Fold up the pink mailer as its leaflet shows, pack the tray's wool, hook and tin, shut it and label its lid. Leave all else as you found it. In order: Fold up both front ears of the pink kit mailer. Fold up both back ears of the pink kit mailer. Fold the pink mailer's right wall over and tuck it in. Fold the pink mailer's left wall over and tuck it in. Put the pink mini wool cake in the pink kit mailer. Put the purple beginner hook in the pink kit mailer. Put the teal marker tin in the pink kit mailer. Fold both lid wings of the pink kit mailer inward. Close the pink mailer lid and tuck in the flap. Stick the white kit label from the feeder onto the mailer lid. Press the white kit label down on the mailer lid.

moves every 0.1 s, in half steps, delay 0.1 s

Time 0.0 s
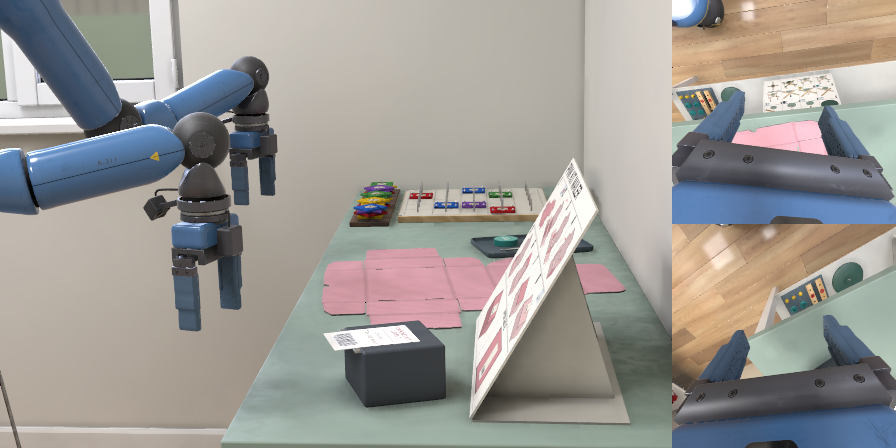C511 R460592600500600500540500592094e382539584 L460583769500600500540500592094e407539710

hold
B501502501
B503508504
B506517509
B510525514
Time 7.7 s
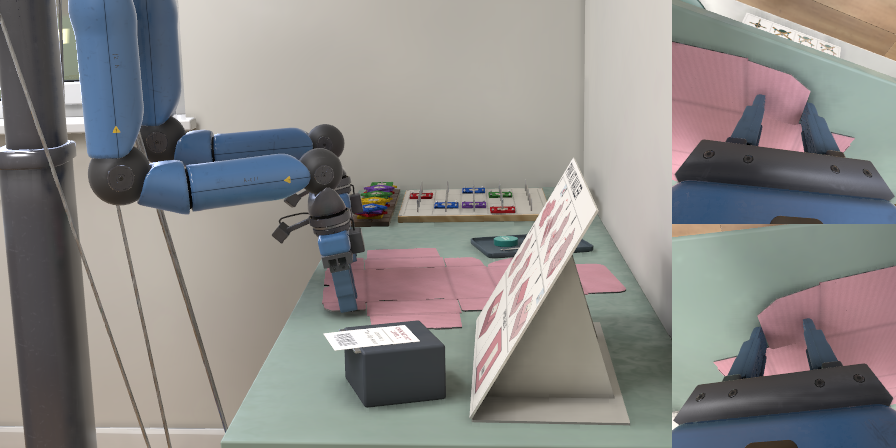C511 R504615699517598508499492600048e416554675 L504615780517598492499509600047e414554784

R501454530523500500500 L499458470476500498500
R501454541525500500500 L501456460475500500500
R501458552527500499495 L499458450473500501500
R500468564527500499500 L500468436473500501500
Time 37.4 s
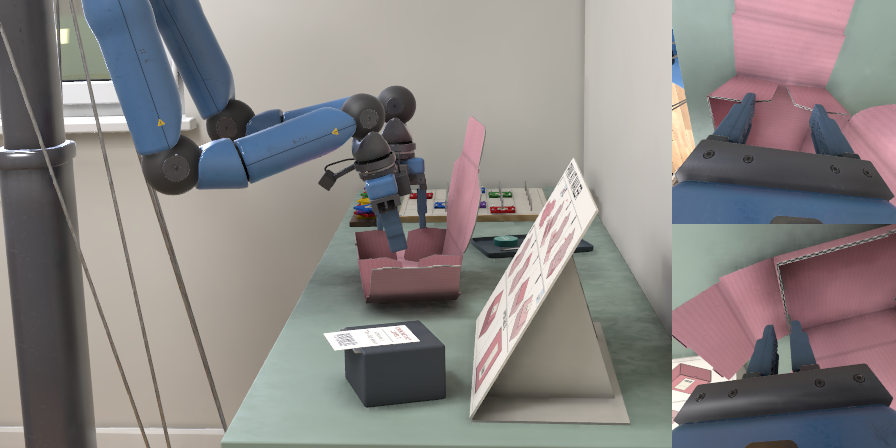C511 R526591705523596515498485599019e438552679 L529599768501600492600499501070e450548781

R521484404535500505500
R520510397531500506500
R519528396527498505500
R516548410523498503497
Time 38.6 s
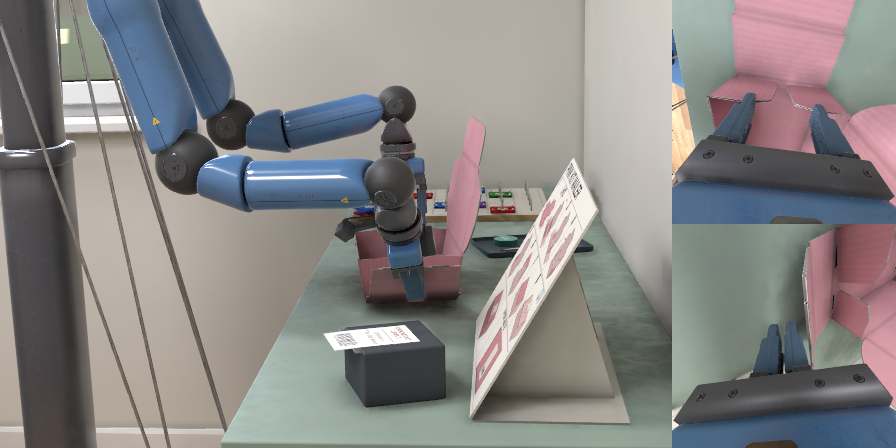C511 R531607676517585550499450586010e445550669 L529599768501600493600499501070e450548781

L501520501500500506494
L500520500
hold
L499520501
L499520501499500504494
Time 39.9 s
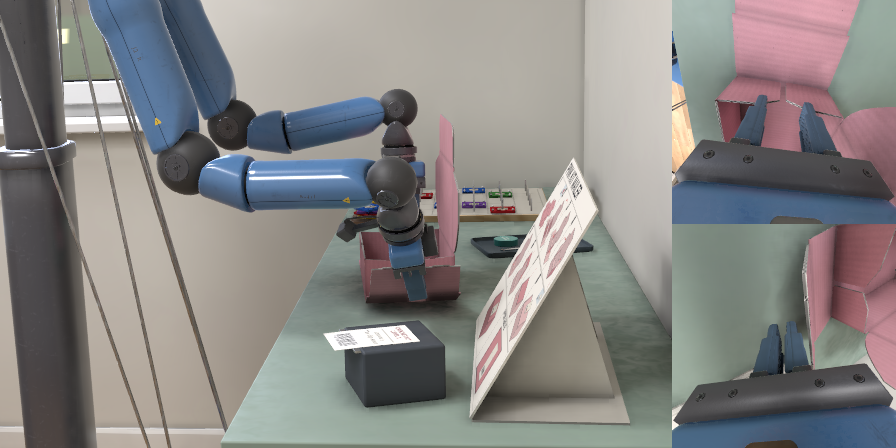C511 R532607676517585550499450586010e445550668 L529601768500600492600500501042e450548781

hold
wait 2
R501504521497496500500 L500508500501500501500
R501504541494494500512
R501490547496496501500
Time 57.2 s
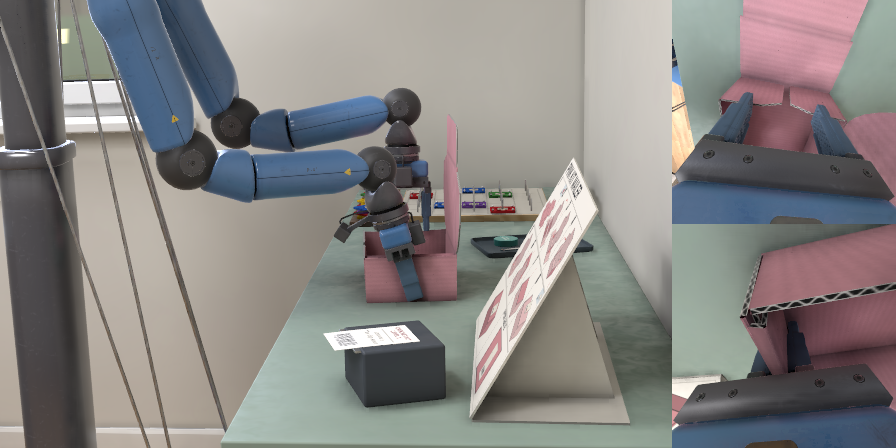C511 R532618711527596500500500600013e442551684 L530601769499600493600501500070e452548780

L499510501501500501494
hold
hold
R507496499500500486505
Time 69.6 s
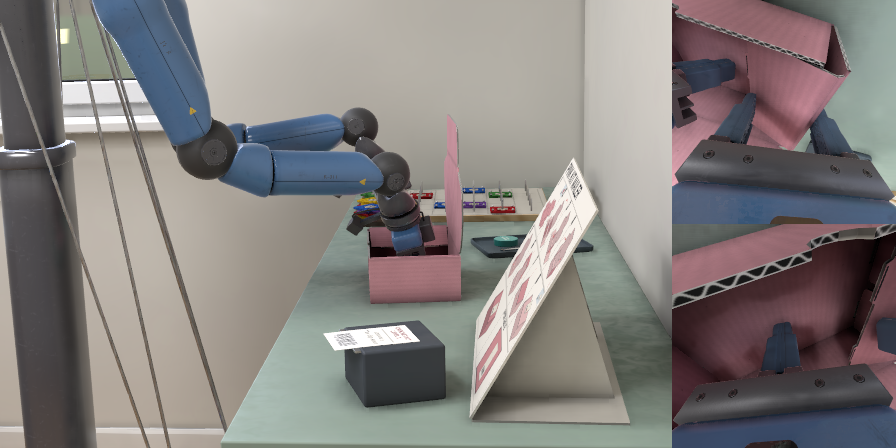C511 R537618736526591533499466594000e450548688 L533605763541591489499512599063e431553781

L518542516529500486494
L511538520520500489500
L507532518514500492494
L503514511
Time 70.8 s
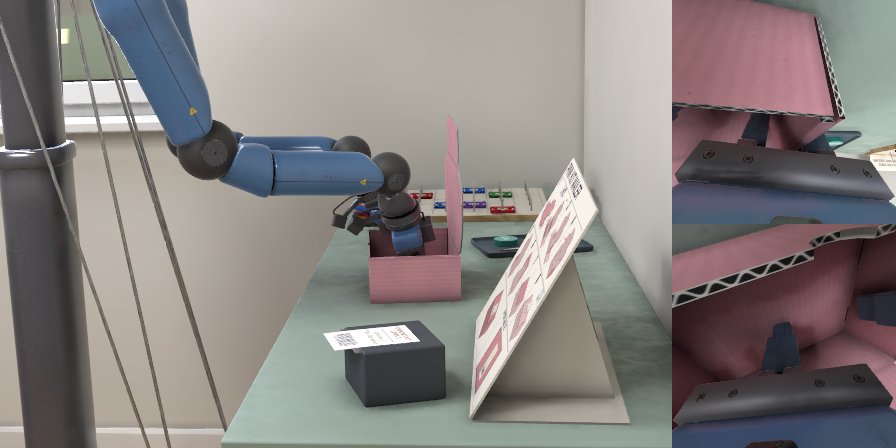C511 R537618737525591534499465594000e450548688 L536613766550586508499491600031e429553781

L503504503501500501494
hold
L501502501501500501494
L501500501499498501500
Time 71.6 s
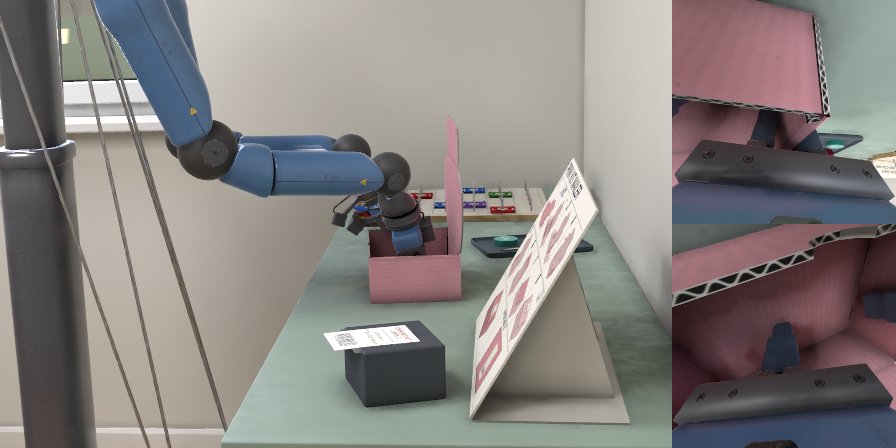C511 R537618737525591534499465594000e450548688 L536613767550587502500498600019e429554781

L503492503494498500494
hold
L503494500500500500494
hold
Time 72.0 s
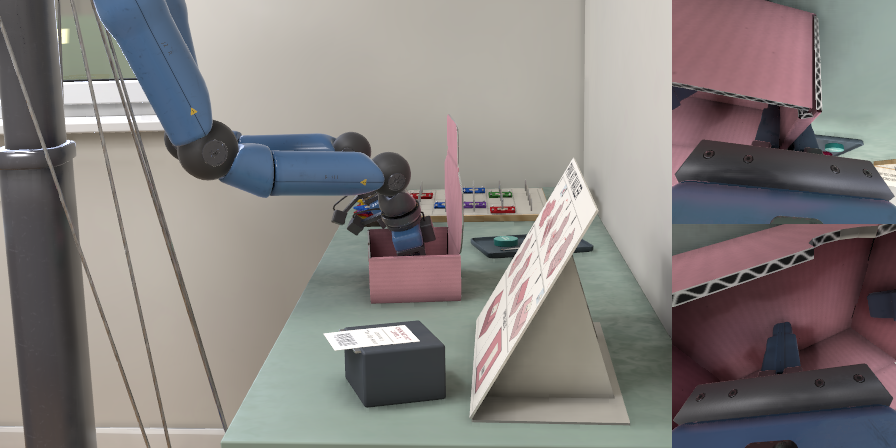C511 R537618737525591534499465594000e450548688 L536612767550587499499502600015e428554782

L503496500501500499495
L503496500501500499504
hold
L503496500503500500490
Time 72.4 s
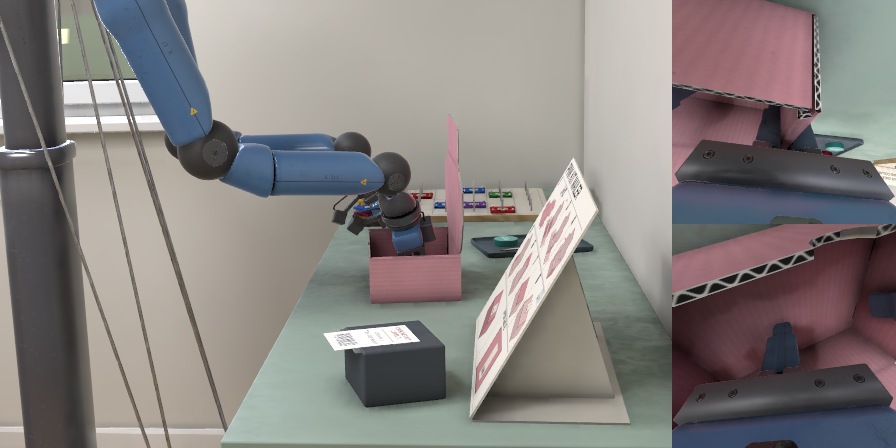C511 R537618737525591534499465594000e450548688 L536612767550586499499502600014e428554782

L503500500506500500500
L506502500508500500500
L504500501506500500500
L503500500500498500500
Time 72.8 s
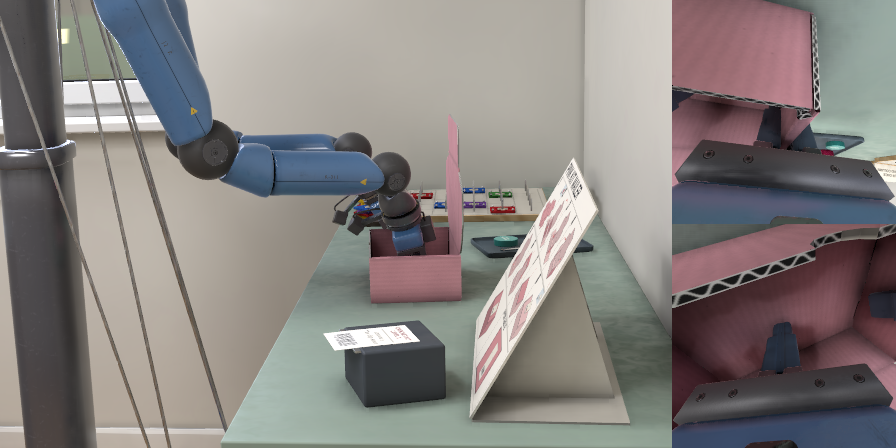C511 R538618737526591534499465594000e450548688 L536612767550586500500499600013e429554782

L501500501497498500500
L503498500
L503498500497498500500
hold
hold
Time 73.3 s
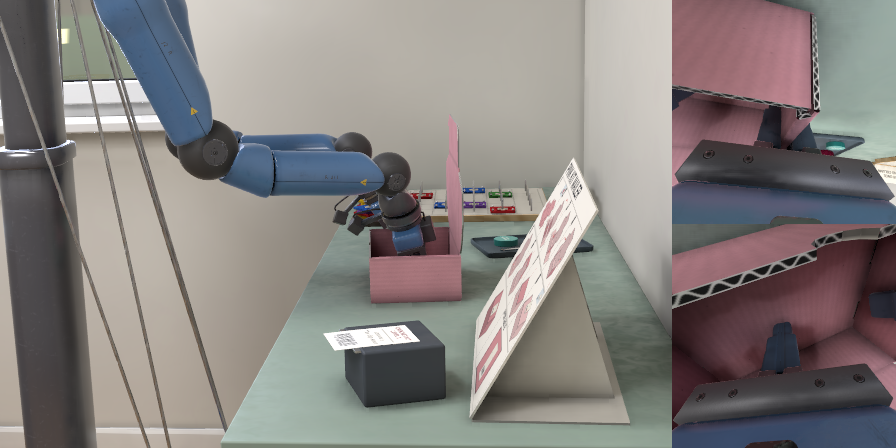C511 R538618737526591534499465594000e450548688 L536612767550586499500501600013e429554782

L501506499499498501505
L501516499
L501526499
L500538500
L500548500
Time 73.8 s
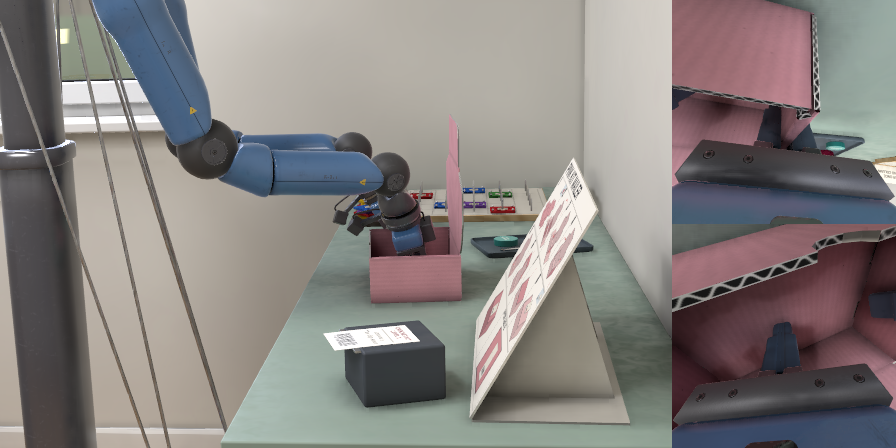C511 R538618737527590534499465594000e450547688 L536613767551586500500501600014e429553782

L500552500499498501505
L500554500497498503500
L499554499
L500554500
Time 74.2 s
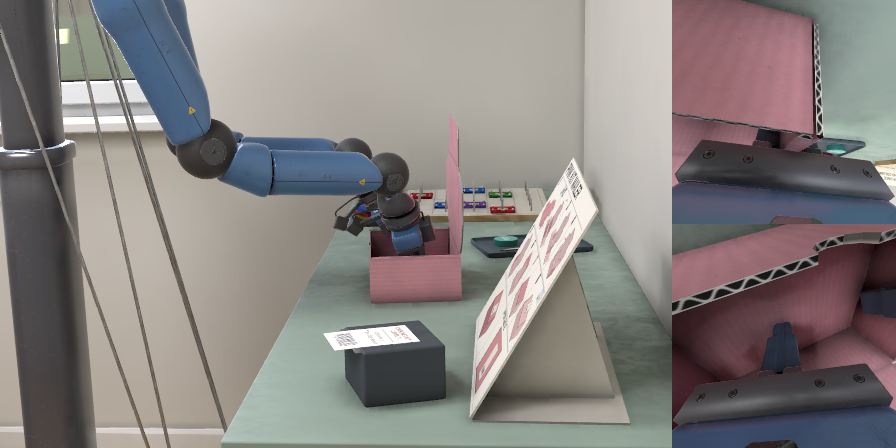C511 R538618737527590534499465594000e450547689 L537615767551586499500501600014e430553781

L500550500
L500532500
L500516500499500499518
L500512500
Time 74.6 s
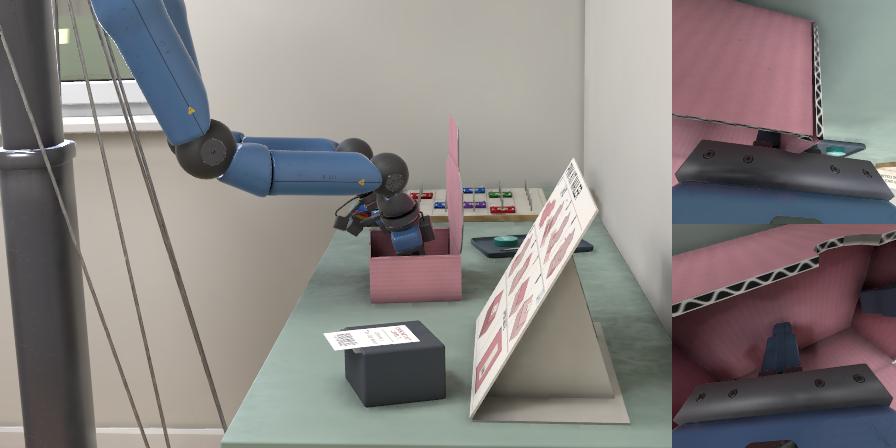C511 R538618737527590534499465594000e450548688 L536615767550587499500501600014e430554781

hold
L501512499
hold
hold
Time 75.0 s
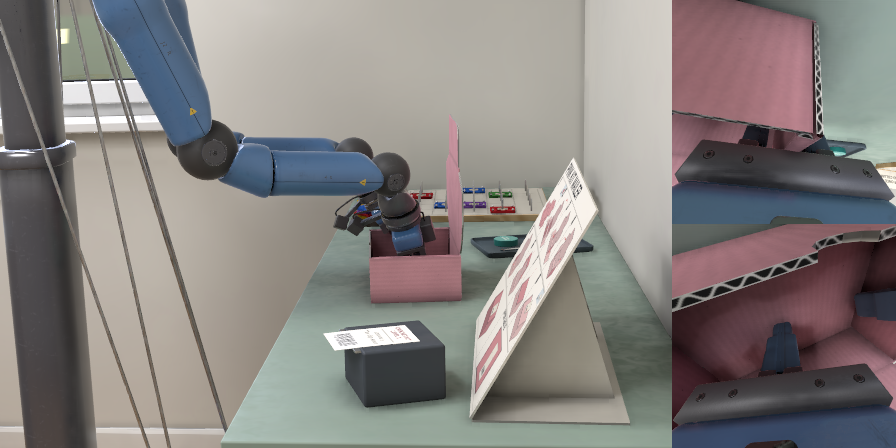C511 R538618737526590534499465594000e450548688 L536615767550587499500502600032e430553782

hold
hold
R499494499 L493488501
R500468500499498504500 L487458501
R501432501 L483430503
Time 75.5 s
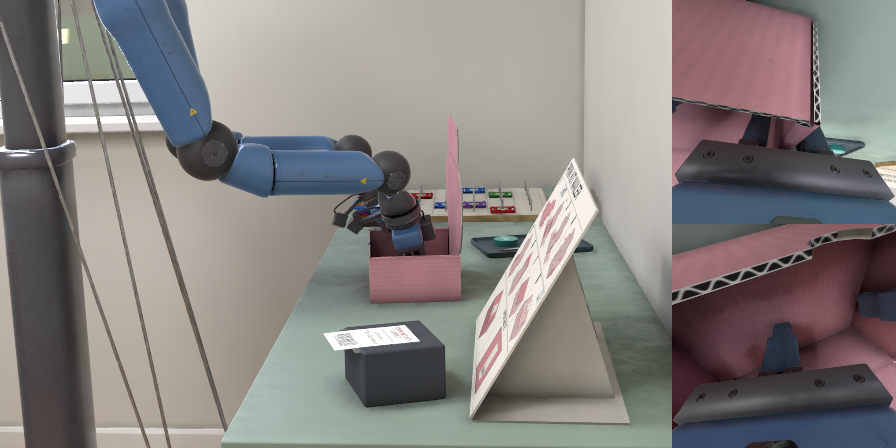C511 R538615737524591533499466594000e450548688 L535611767550587498500502600032e427554782

R497410497499500499507 L476414507
R482410476494502497500 L457418519
R468422453493500496510 L437430533501498501504
R455452427490500493500 L417456550
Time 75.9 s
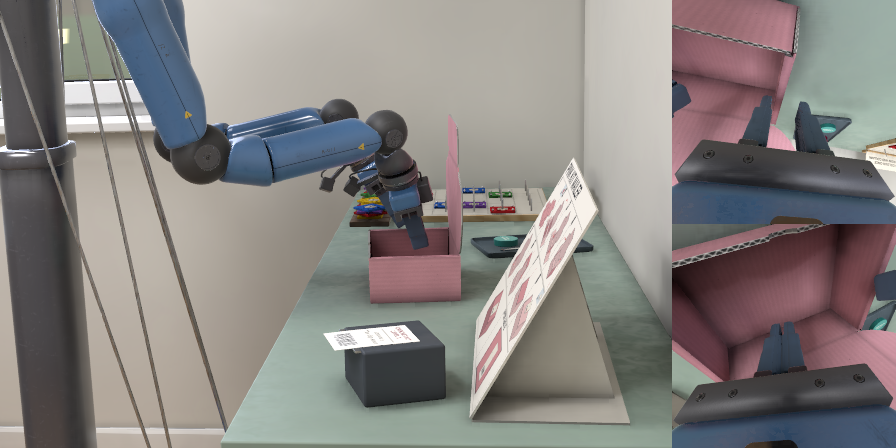C511 R534596732526591531499468595010e444550686 L527593771550587499500501600032e419554783

R445478409486502491507 L403476561500500503507
R439488403485502490500 L396486562500500506500
R439488400485502490507 L399488559
R439490400485502490500 L416492551
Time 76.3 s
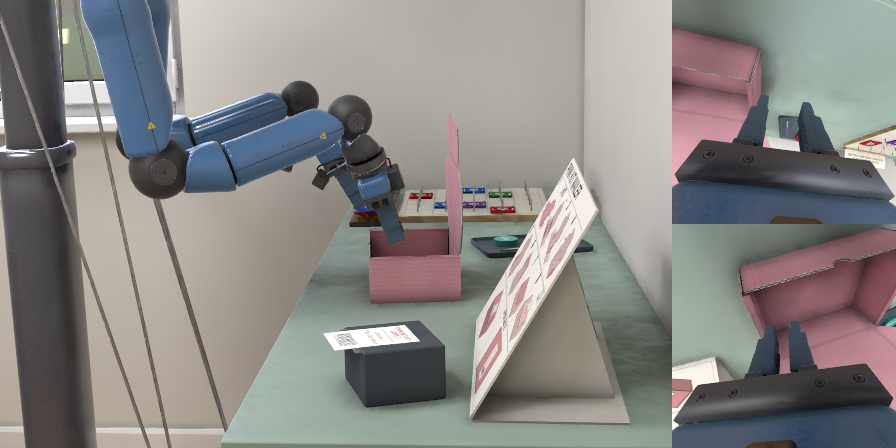C511 R522592711534592521498479598024e427554678 L505588784548588499500502600039e398552783

R439490400483502488506 L439494537
R439490400483502488500 L469498519
R439490400485502490506 L490502507
R442490403485502490500
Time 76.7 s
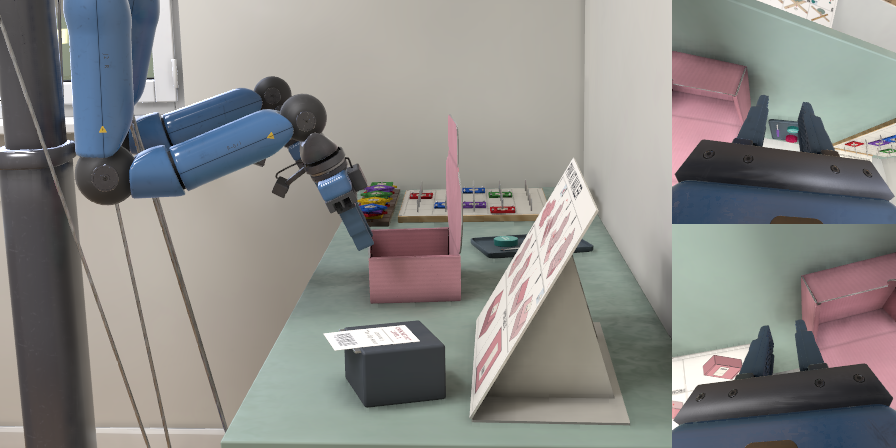C511 R509589690541590510498490599036e407554675 L497587789548588499499501600039e391550780

R445490406483502491504
R453490423486502491500
R466494444490502493500
R482498470494502497500
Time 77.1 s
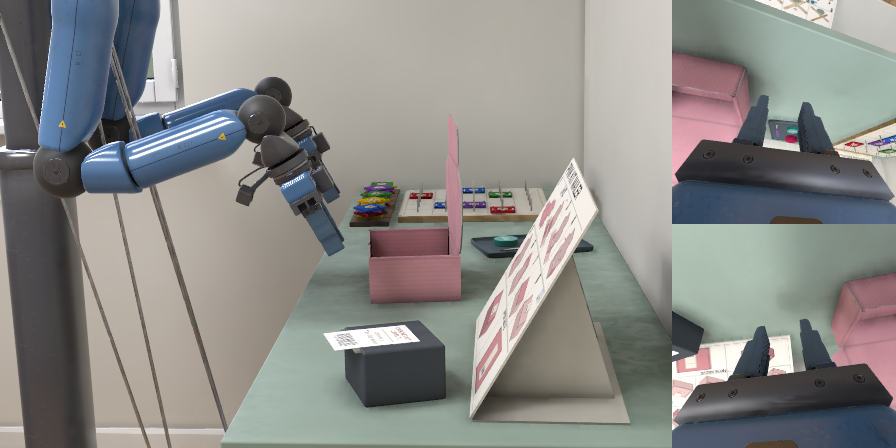C511 R499587673547588502498499600040e393551678 L497587789548588499499501600039e391550780

hold
hold
hold
R499500499
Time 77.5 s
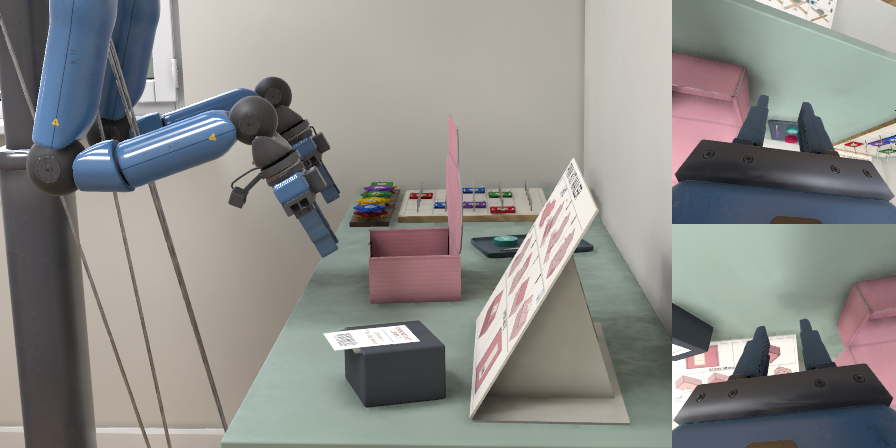C511 R498587672547588501499500600040e392550678 L497588789548588499499501600039e391550780

hold
L499500501
L499500504
hold
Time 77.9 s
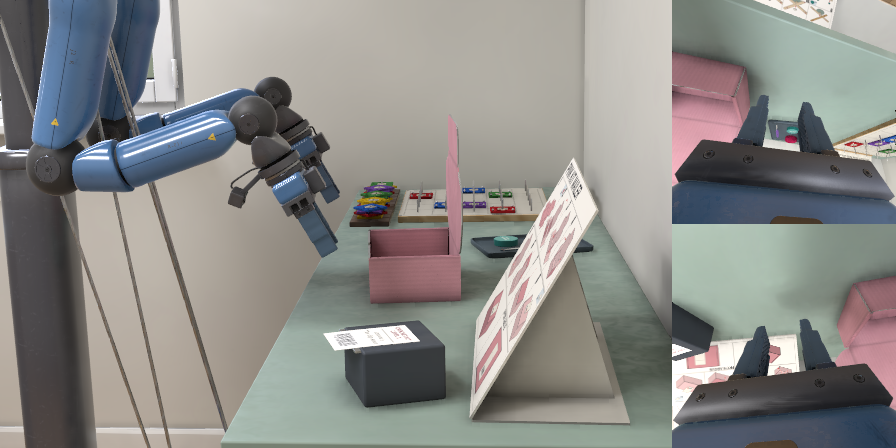C511 R498587672547588501499500600040e392550678 L497588790548588499499501600039e391550780

L499498501
hold
hold
B500501499
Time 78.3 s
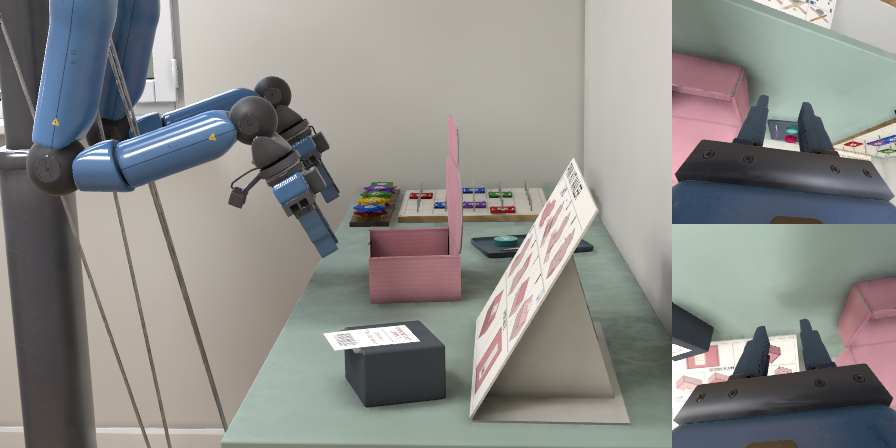C511 R498587672547588501499500600040e392550678 L496587790548588499499501600039e390550780

B499505494
B497512484
B496519474
L499502504499500501500 B495526466
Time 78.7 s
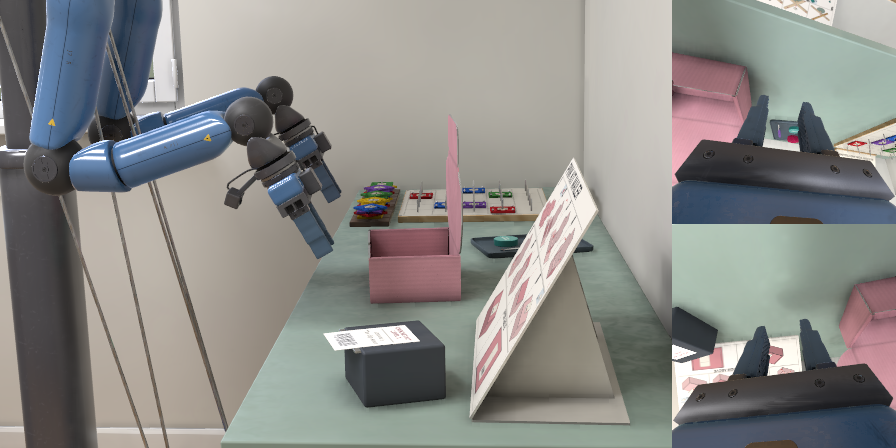C511 R494587671547588499503500600040e388550683 L498587789548588497504501600039e392550785

B494531458
B494537450
B494541444
B493544439
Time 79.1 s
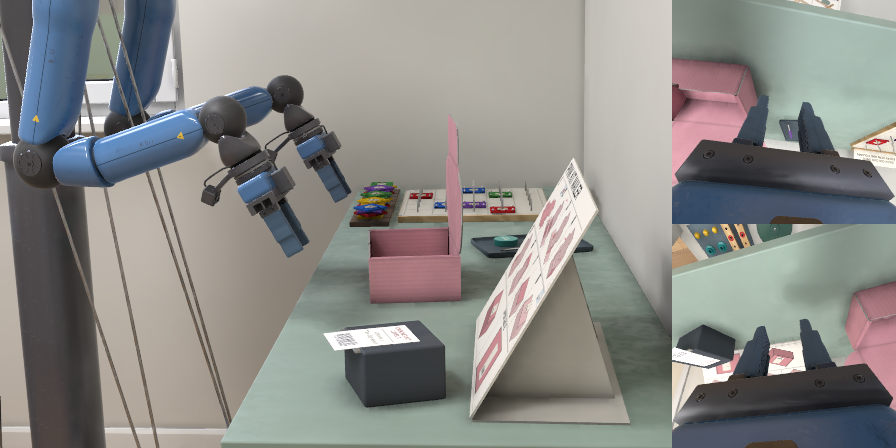C511 R482587674547588492518500598040e379550701 L503587790546588490519502598039e398550801

B492547435
B492549432
B492551431
B492550431
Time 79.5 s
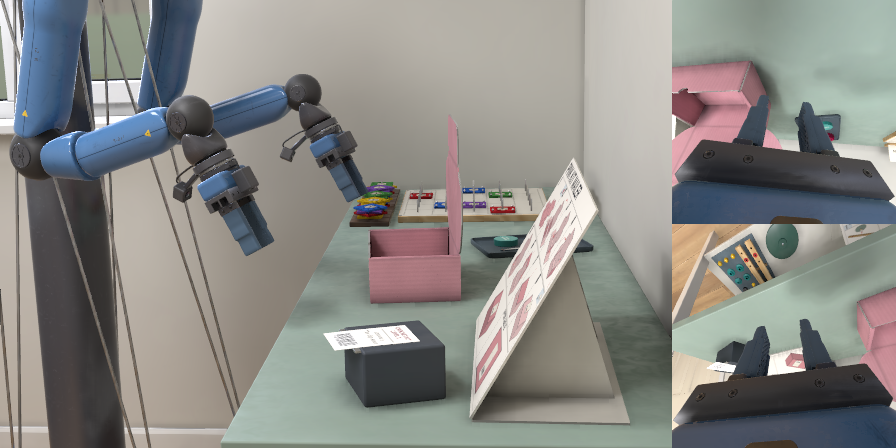C511 R466587680544588482538500593040e371550727 L510587789543588481538502592039e410550821

B493549433
B493547436
B493545439
B493541444
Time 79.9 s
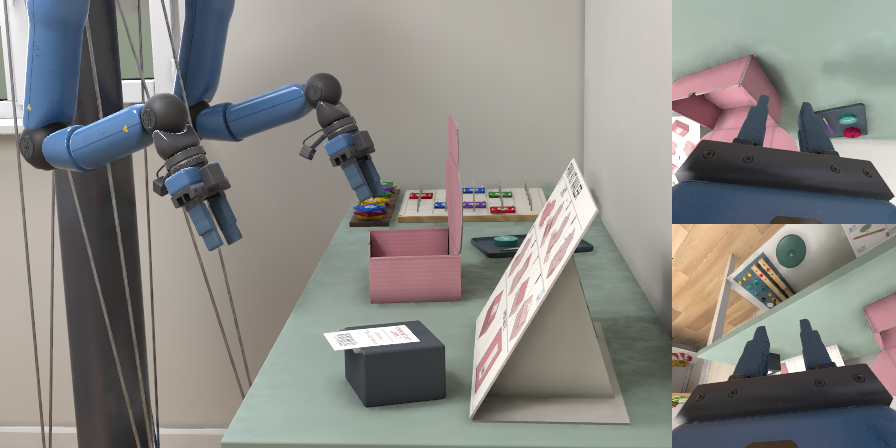C511 R452587688539588474556500583040e368550753 L518588787538588472556502583039e425550838

B494536451
B495530458
B495524466
B496518474
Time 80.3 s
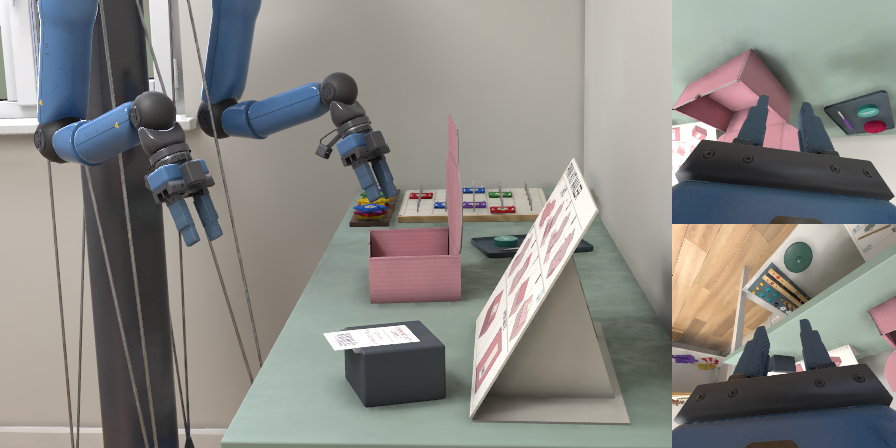C511 R444587696535588469566500575040e369550771 L522588784534588467566502575039e437550847

B498511484
B499505493
hold
hold
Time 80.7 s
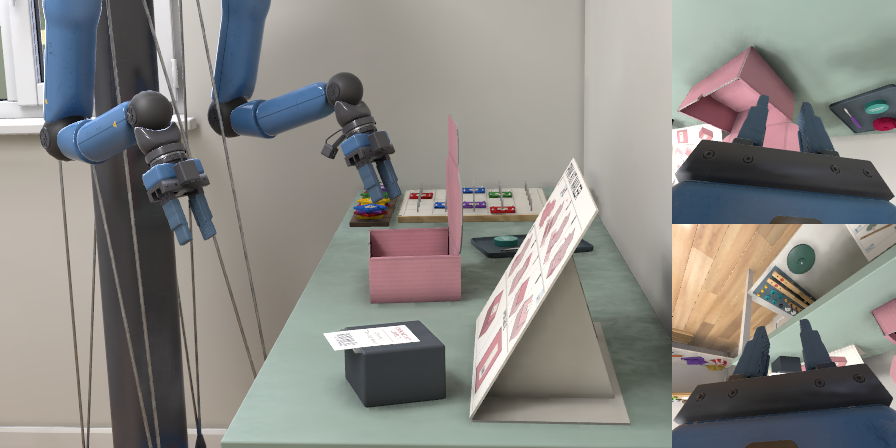C511 R442587697535588468568500573040e370550775 L523588783533588467569502573039e440550849

hold
hold
hold
L525502509501500501503
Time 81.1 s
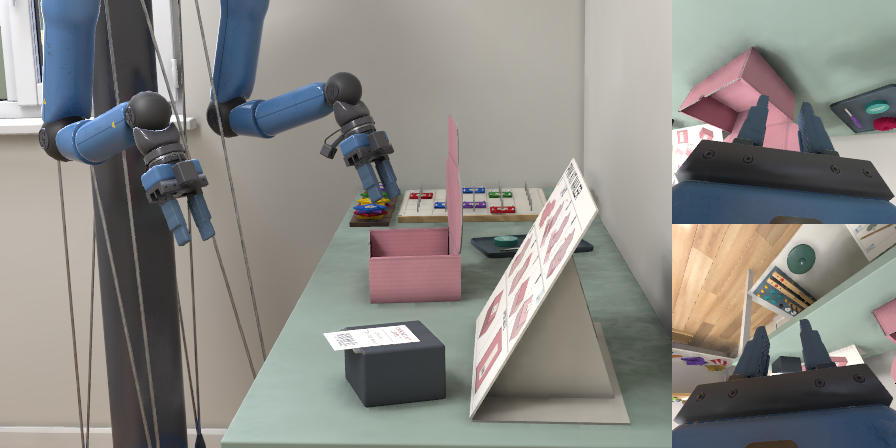C511 R442587697535588468568500573040e370550775 L523588783533588467569502573039e440550849

L551504518501500501509
L577506525503502503500
L598508533506502503513
L608508537507500504500
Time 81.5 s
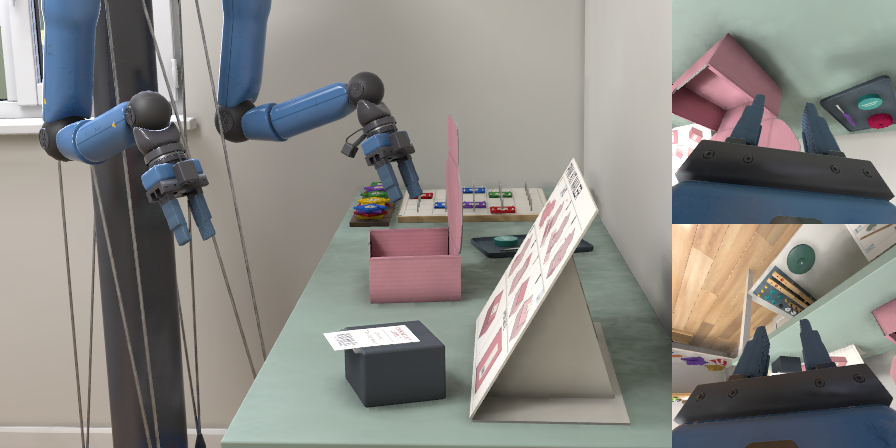C511 R442587697535588468568500573040e370550775 L539589789531589468569501572052e449553839

L608508540506500506506
L608508540504502504500
L607508539506502503504
L608506537506500503500
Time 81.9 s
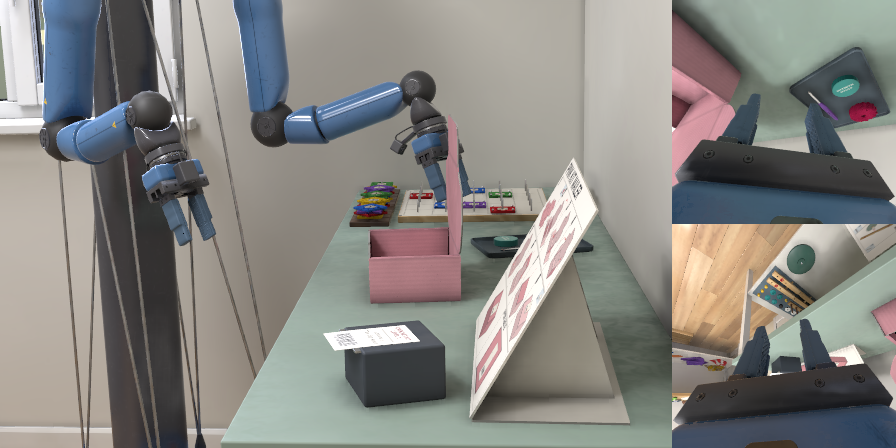C511 R442587697535588468568500573040e370550775 L563591797527592471570501571062e470554832

L610506539506500503505
L610508539506500503500
L608508537506500503505
L608508537506502503500
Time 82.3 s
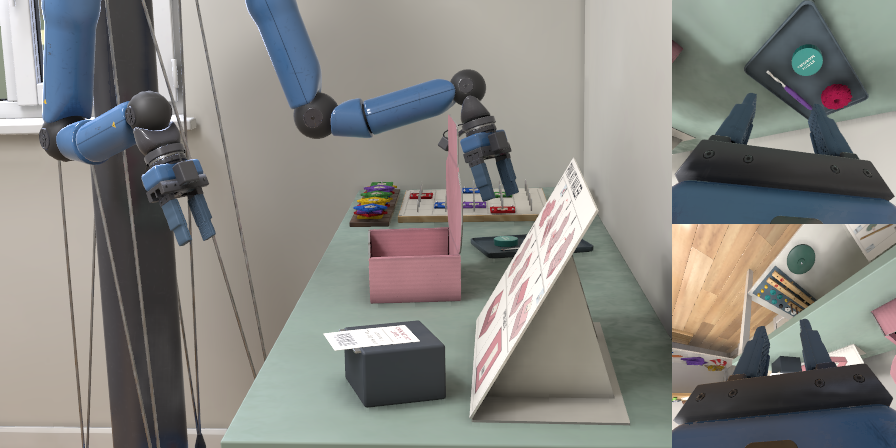C511 R442587697535588468568500573040e370550775 L587593806524593474571501571072e494548830

L605510537506502503504
L593516533506500503500
L577526525504500501500
L545540515503500500500
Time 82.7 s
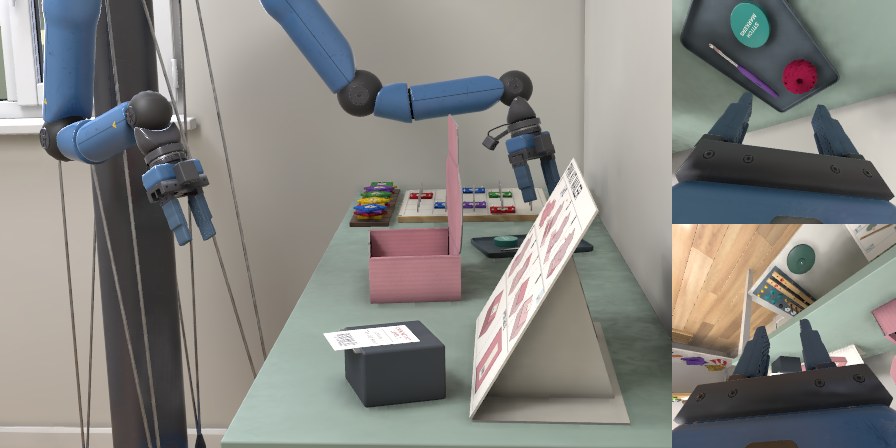C511 R442587697535588468568500573040e370550775 L608597813521595477571501570076e516536831

L514546503
L499532499
hold
hold
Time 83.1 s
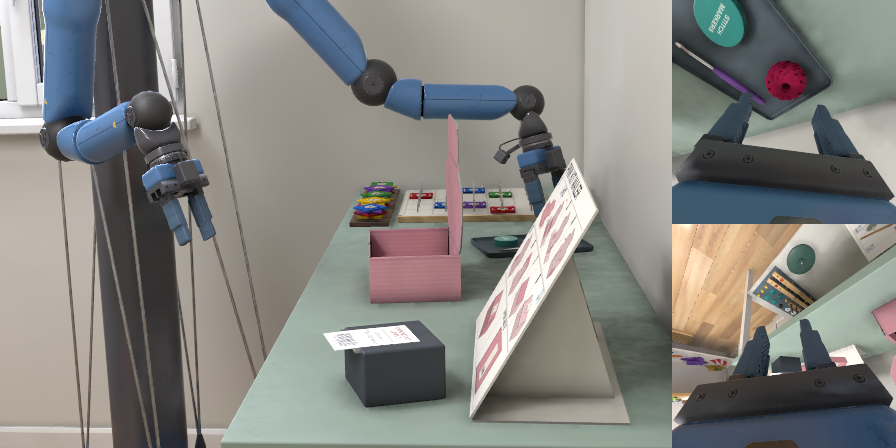C511 R442587697535588468568500573040e370550775 L610603814522595478571500570076e518534831

hold
hold
hold
L500500497
